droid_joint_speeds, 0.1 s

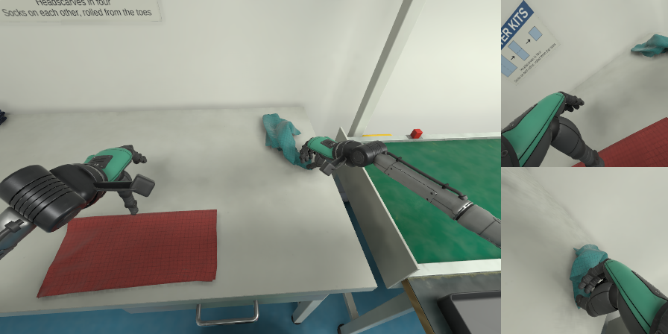R joints 39 48 -46 82 61 -30 -6, 611 -244 798, 24 12 -96, 87 41 27, 10, tips 16 36 124, 21 60 125, 4 60 125, -13 60 122, -28 63 109. L joints 11 50 -20 138 15 -76 49, 456 201 937, 26 0 -96, -96 -1 -26, 96, tips 15 13 123, 21 -106 124, 4 -106 125, -12 -107 122, -28 -104 103. Torso joints 266. Base. Head -6 41. Camera 127 -8 1319, 68 -7 -73, -10 -100 1

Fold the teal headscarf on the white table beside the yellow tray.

[-0.01, 0.00, 0.01, 0.01, 0.00, 0.00, 0.00, 0.82, 0.000, 0.000, 0.000, 0.000, 0.000, 0.000, 0.000, 0.000, 0.000, 0.000, 0.000, 0.000, 0.000, 0.000, 0.000, 0.00, 0.00, 0.00, 0.01, -0.01, -0.01, 0.00, 0.00, 0.000, 0.000, 0.000, 0.000, 0.000, 0.000, 0.000, 0.000, 0.000, 0.000, 0.000, 0.000, 0.000, 0.000, 0.000, 0.000, 0.000, 0.000, 0.00, 0.00, 0.00]
